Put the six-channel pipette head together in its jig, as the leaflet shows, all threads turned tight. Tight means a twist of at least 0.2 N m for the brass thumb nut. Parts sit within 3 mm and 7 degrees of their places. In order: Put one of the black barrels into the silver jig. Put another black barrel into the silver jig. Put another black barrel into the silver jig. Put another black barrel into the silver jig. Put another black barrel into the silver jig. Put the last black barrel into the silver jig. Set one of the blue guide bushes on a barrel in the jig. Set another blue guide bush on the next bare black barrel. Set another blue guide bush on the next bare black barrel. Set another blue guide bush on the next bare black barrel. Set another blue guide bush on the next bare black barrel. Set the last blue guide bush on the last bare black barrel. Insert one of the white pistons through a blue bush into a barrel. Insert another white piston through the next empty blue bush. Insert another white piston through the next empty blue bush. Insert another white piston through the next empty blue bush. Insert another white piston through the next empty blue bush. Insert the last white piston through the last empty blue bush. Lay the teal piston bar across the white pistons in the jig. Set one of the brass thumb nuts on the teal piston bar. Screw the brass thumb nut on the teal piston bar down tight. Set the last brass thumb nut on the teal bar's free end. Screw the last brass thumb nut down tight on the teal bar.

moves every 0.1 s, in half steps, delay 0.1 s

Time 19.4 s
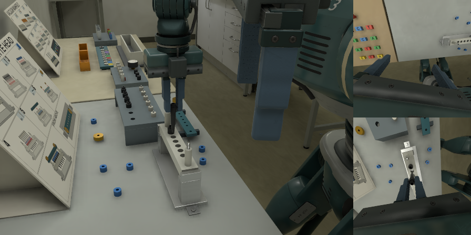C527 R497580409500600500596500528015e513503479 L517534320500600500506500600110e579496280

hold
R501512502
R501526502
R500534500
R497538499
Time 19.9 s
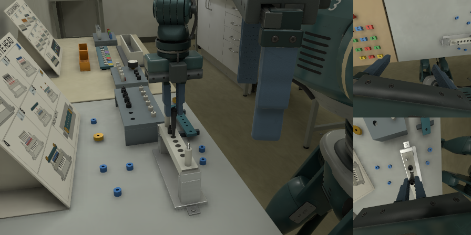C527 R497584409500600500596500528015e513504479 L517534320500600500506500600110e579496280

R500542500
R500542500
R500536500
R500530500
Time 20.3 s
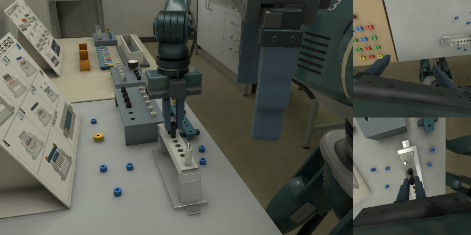C527 R497592409500600500596500528015e511508478 L517534320500600500506500600110e579496280

R500520500
R500512500
R500506500
hold
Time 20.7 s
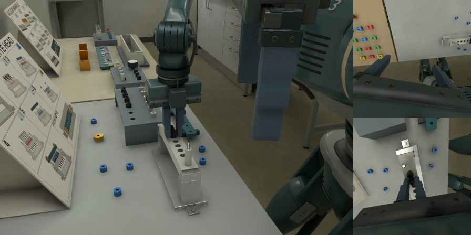C527 R497596409500600500596500528015e510511477 L517534320500600500506500600110e579496280

hold
R500502500500500500513
hold
hold
hold
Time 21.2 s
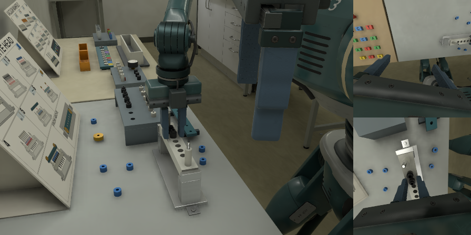C527 R497596409500600500596500528028e509511477 L517534320500600500506500600110e579496280

R500490500
R500472500
R496448505e513470509
R493424512e519462519
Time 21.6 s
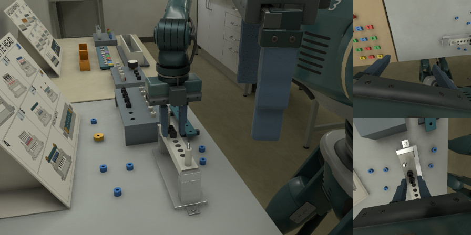C527 R497594409500600500596500528028e510510478 L517534320500600500506500600110e579496280

R485422524e522464531
R471440544
R459472566
R448502583
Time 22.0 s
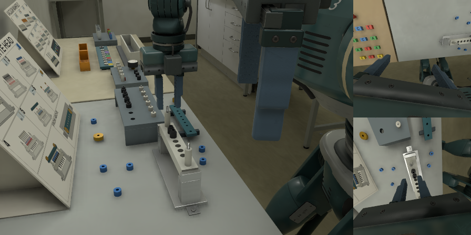C527 R493579415499600500596501528028e514503484 L517534320500600500506500600110e579496280

R442518594
R438522596
R438522596e517522546
R440524595e516520540
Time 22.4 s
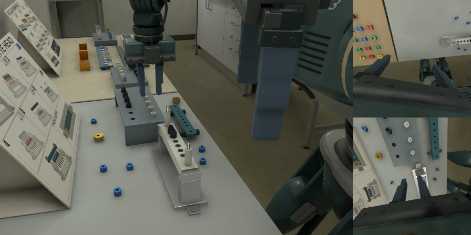C527 R481581434500600500596500528028e518508497 L517534320500600500506500600110e579496280

R442524594
R442528591
R451536576
R469544548
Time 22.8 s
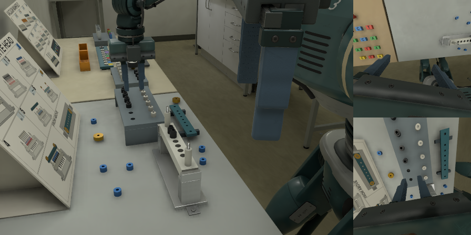C527 R468586454500600500596500528028e521513505 L517534320499600500506500600110e579496280

R485540524
R495526508
R498512501
R500504500
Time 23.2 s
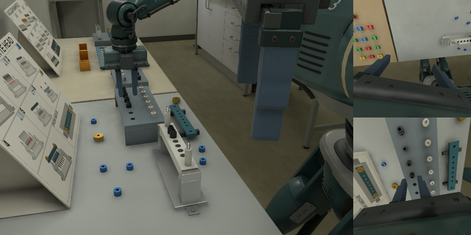C527 R464594461500600500596500528028e520518506 L517534320500600500506500600110e579496280

hold
hold
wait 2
R500512500
R500526500
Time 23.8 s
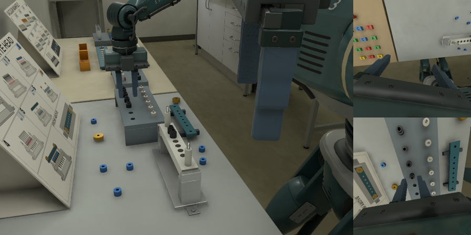C527 R464595461500600500596500528028e520518506 L517534320500600500506500600110e579496280

R500532500
R500528500
R500520500
R500514500
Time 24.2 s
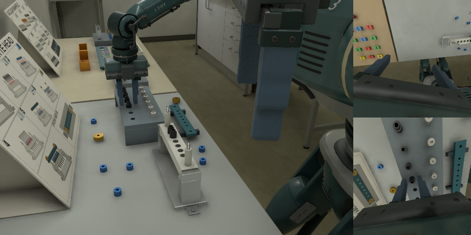C527 R464601461500600500596500528028e519521506 L517534320500600500506500600110e579496280

hold
hold
hold
R502500499500500500472
hold
